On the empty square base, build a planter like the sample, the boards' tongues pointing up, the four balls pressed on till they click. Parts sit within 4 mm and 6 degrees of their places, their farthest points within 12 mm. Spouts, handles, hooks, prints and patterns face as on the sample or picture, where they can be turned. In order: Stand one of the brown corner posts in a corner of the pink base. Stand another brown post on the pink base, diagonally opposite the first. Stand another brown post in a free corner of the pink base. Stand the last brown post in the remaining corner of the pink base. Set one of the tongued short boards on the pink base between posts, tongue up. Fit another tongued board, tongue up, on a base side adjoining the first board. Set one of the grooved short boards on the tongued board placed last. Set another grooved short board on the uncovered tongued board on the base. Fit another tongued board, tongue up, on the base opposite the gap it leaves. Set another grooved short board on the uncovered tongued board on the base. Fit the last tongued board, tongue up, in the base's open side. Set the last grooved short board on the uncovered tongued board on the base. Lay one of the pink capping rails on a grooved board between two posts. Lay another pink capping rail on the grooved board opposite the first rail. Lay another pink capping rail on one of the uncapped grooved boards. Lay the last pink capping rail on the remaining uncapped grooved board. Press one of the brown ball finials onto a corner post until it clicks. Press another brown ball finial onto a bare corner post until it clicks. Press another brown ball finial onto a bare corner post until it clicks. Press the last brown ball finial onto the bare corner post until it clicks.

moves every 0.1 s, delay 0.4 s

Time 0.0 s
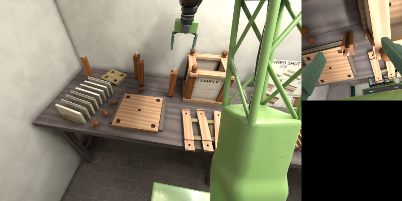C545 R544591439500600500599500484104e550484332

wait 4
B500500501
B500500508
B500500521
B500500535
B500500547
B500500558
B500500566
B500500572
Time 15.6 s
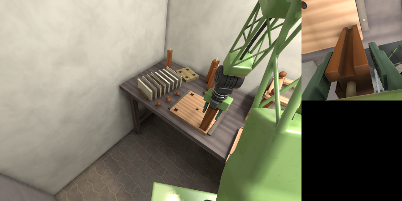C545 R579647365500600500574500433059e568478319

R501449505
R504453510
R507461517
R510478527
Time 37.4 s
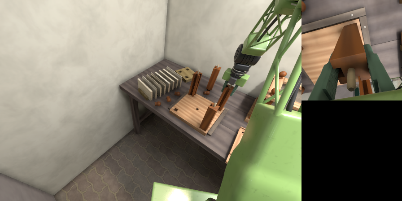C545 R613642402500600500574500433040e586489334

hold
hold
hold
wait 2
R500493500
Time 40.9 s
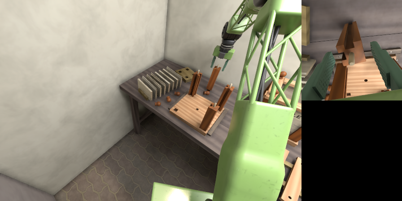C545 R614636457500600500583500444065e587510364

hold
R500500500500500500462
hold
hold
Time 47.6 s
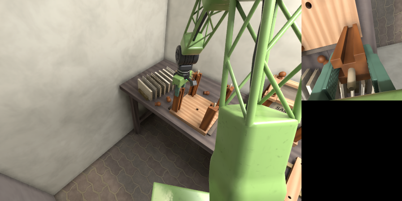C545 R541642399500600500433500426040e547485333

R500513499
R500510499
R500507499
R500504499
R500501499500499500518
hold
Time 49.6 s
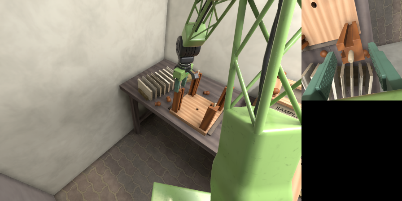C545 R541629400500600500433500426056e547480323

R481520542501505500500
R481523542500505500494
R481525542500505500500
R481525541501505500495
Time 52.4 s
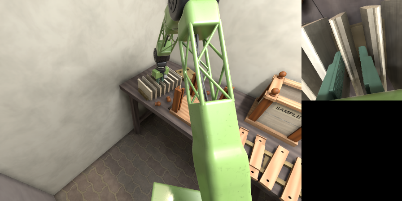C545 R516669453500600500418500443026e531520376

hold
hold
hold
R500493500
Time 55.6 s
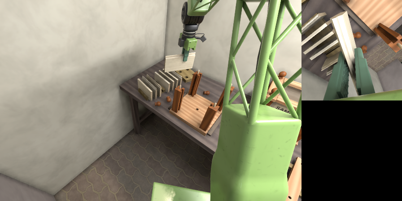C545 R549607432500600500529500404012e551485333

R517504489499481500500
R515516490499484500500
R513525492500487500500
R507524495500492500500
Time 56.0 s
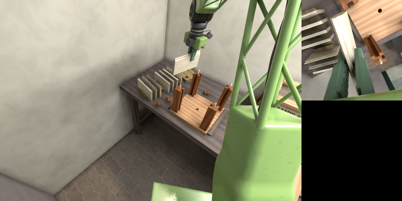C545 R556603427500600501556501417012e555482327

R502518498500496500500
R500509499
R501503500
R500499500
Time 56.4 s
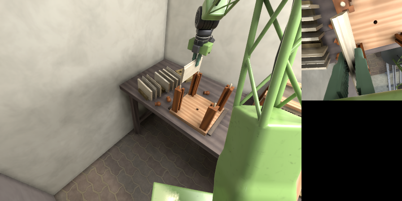C545 R562611423500600500573500432012e558482327

hold
hold
hold
R500504500
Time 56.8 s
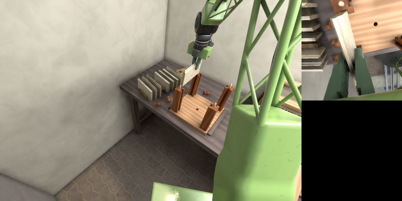C545 R563615423500600500574500433012e558483329

R500508500
R500510500
R500511500
R500517500
R500525500
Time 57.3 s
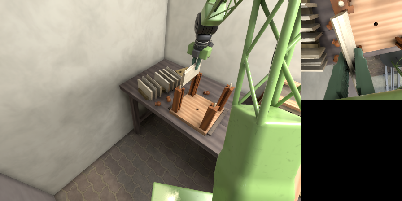C545 R563616423500600500574500433012e558483330

R500533500
R500538500
R500541500
R500541501
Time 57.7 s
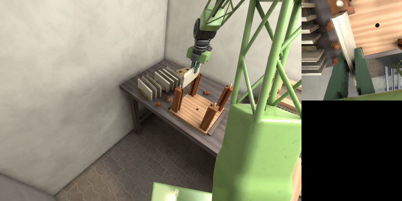C545 R563623423500600500574500433012e558485333

R500541500
R500541500
R500537500
R500533500
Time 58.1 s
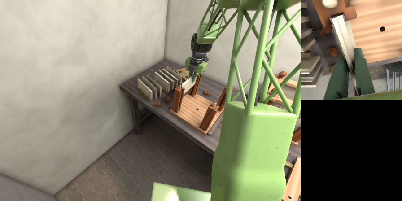C545 R563639423500600500574500433012e559490343

R500524500
R500517500
R500511500
R500509500
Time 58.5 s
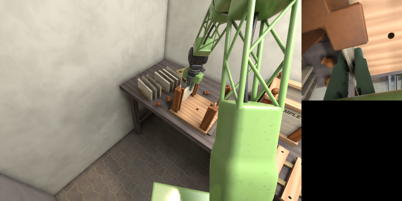C545 R563656423500600500574500433012e559498354

hold
hold
R500502500500500500519
hold
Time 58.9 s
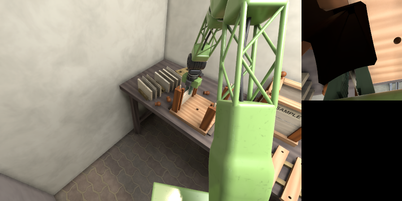C545 R563664423500600500574500433012e560503360

hold
R500500500
hold
hold
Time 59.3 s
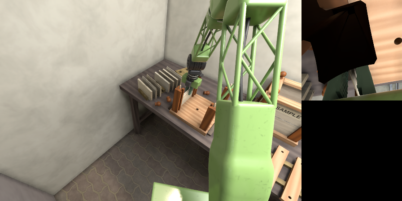C545 R563664423500600500574500433018e560503361

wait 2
R500494500
R500486500
R500473500
R499462500
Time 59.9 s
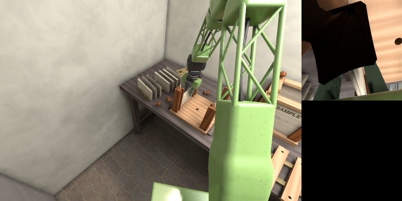C545 R563664423500600500574500433031e560503361

R499453502500499500500
R498451506500497500500
R496453513500492500500
R493457520500488500500
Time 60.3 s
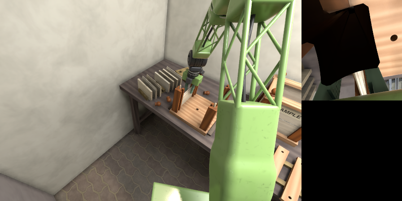C545 R563656423500600500574500433031e559500356

R491468526500484500500
R490479530500482500497
R490489531500482500500
R490496531500482500500
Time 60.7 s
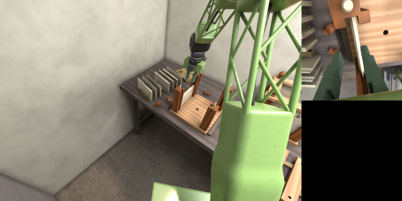C545 R561635427500600501580501439031e558492345

R490501531500482500500
R490504531500481500500
R490507531500481500500
R490509531501482500500
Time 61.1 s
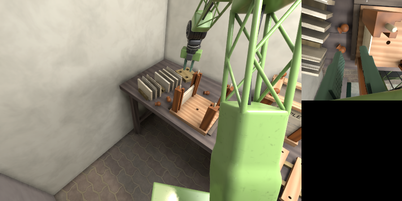C545 R557627439500600500592500462028e556493346

R490511531501482500500
R490511530500482500500
R490513530500482500500
R490514530500482500497
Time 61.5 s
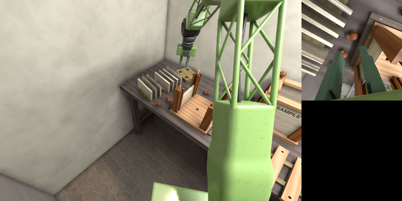C545 R552629453500600500599500489028e554500356

R490515530501481500500
R490518531501481500500
R490520531500482500500
R490523530500483500500
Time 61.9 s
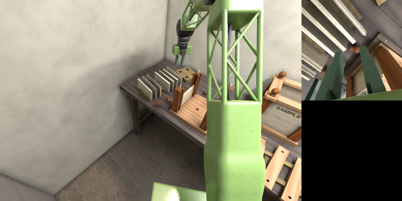C545 R548634466500600500599500516028e551508367

R491528526501485500500
R493530520501487500500
R496525513500492500500
R498517506500497500500
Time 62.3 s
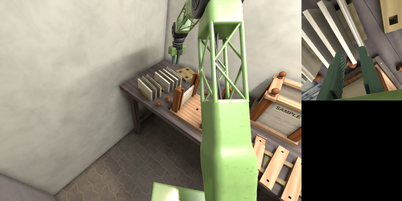C545 R544642479500600499590500543025e549520378

R500508501
hold
hold
hold
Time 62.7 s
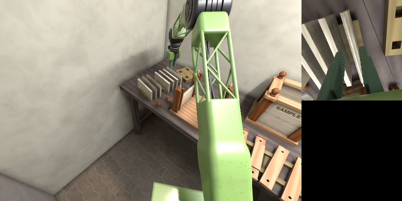C545 R541653487500600499582500557025e547531387

hold
R500506500
R501514500
R501524500
R500530500
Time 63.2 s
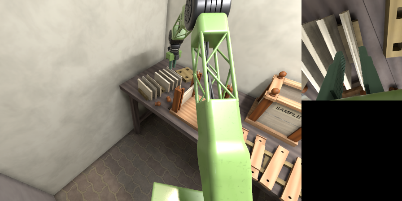C545 R541655487500600500582500557025e547532388

R500527500
R500518500
R500508500
hold
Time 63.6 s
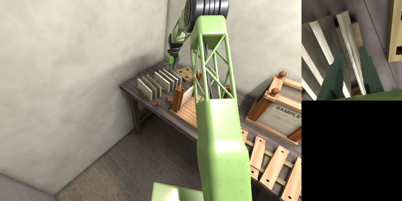C545 R541662487500600500582500557025e547534390

hold
R500499499500500500475
R500500500
hold
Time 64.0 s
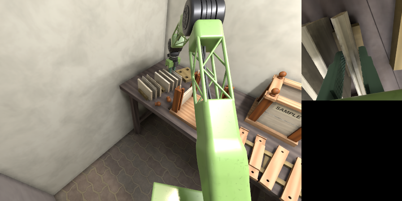C545 R541669487500600500582500557025e547538393

hold
hold
hold
hold
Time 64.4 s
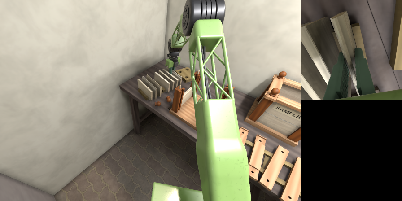C545 R541669487500600500582500557013e546538393

hold
R500494500
R500485500
R500470499
R500459500
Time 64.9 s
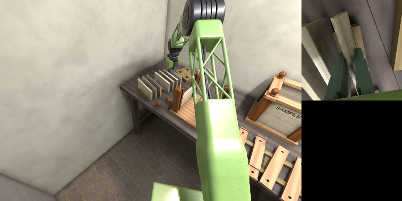C545 R541669487500600500582500557012e547538393

R500449500
R501446499
R503445496
R506446492500499500500
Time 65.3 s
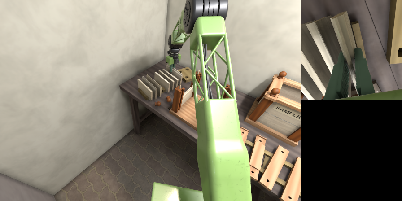C545 R541660487500600500582500557012e547535391

R511449485500498500500
R516452478500498500500
R521457473500497500500
R524461469499497500500
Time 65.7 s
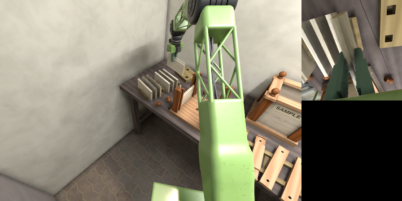C545 R542637486500600500582500557012e547525383

R525464466499497500500
R526467464499496500500
R528470462500496500500
R529472462500496500500
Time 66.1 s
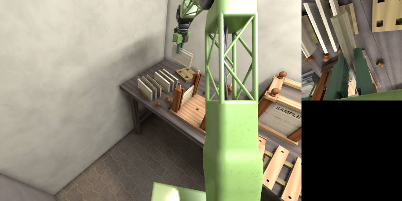C545 R550617476500600500580500560012e551512370

R529474461499496499500
R529477461499496499500
R529481460500496500500
R530485460500496500500
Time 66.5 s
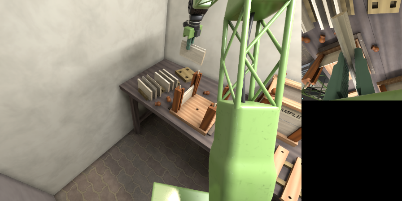C545 R561603460499600501576500565012e557499355

R530493461499496500500
R528503462499496499500
R525518466499496499500
R520531473500497500500
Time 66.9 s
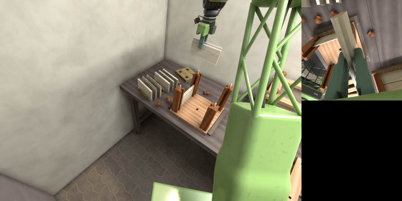C545 R574594443499600501572500569012e563488339

R514540483500498500500
R508540490
R503531496
R501519498
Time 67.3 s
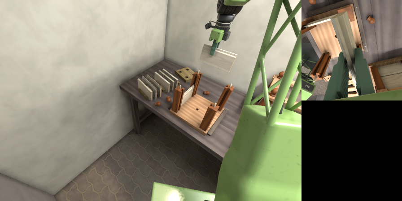C545 R586598428500600500568500573012e567482327

R500508499
hold
hold
hold
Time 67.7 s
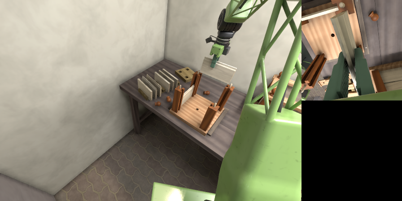C545 R589613424500600500567500574012e570484330

R500504500
R500508500
R500510500
R500510500
R500516500
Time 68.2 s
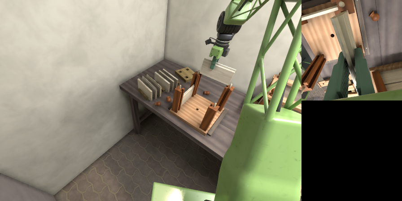C545 R589615424500600500567500574012e570485331

R500525500
R500533501
R501539501
R500541500
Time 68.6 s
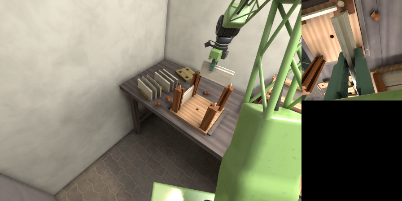C545 R589619424500600500567500574012e571486333

R500541500
R500540500
R500541500
R500537500
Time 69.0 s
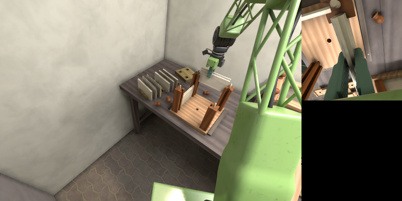C545 R589632424500600500567500574012e572490341

R500532500
R500524500
R500516500
R500511500
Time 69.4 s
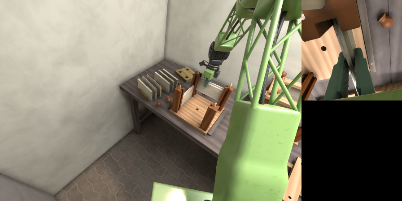C545 R589650424500600500567500574012e575498352

R500508500
R500505500
hold
hold
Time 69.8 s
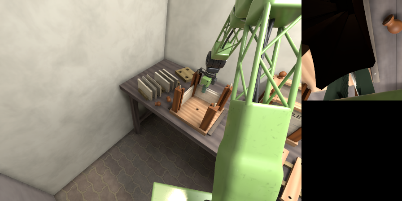C545 R589662424500600500567500574012e576504359

R500503500500500500519
hold
R500502500
hold
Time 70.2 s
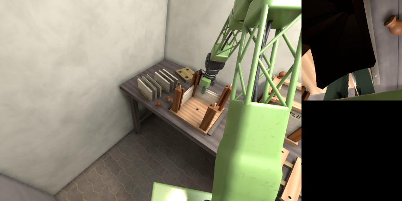C545 R589664424500600500567500574012e576505360

hold
hold
hold
hold
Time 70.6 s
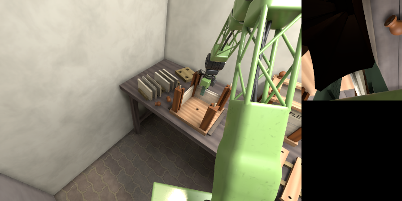C545 R589664424500600500567500574031e576505361

R500494500
R500486500
R500473500
R500462500
R499454500
R498451502
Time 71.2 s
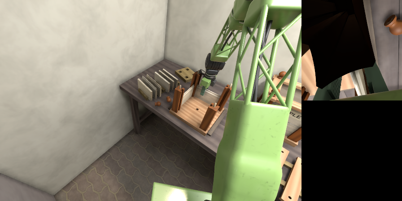C545 R589663424500600500567500574031e576505360

R496452505
R493454507500501500500
R489457511500502500500
R484461516500502500500
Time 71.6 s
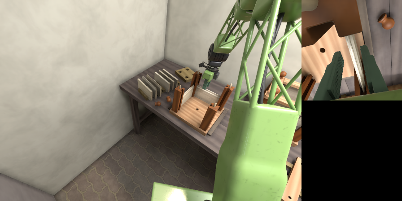C545 R589648424500600500567500574031e574497351

R478471523500503500500
R472482528500503500497
R469495531500504500500
R468506532500504501500
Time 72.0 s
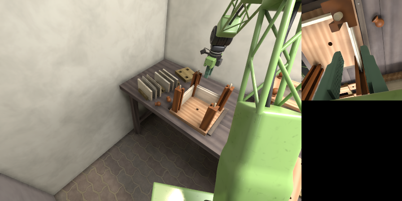C545 R586628427500600501568500573031e570490340

R468516533500504501500
R469522532500504500500
R468526532500504500500
R468528532500504500500
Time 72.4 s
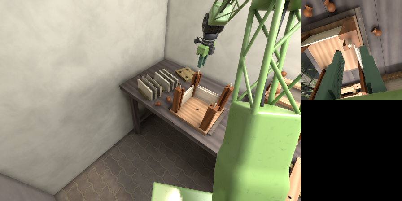C545 R575619439500600500572499570028e564491343

R468529532501504500500
R469529532501504500497
R469530531500504501500
R470531530500504501500
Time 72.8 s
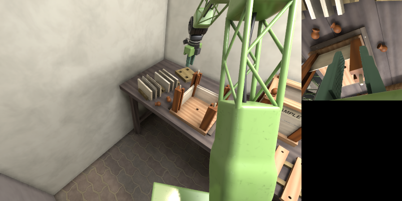C545 R561628452500600500576500565028e558500356

R474531526501503500500
R479528521501502500500
R486523514
R493516507500501500500
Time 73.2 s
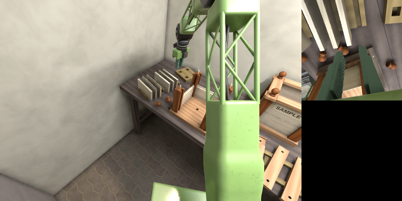C545 R547640466500600500580500560025e550512371

R498506502
R499501501
R500500500
hold
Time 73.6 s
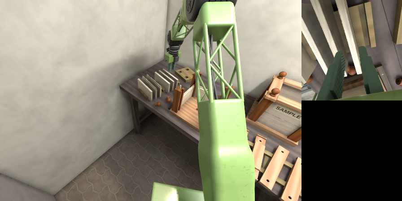C545 R538653475500600500582500558025e545523381

R500501500
R500506500
R500513500
R501523501
R501529500
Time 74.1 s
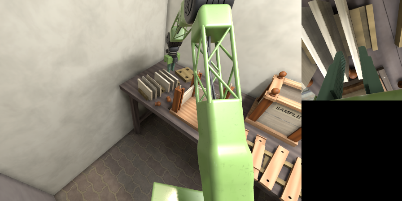C545 R537654476500600500582500557025e544524382

R500526500
R500517500
R500509500
hold
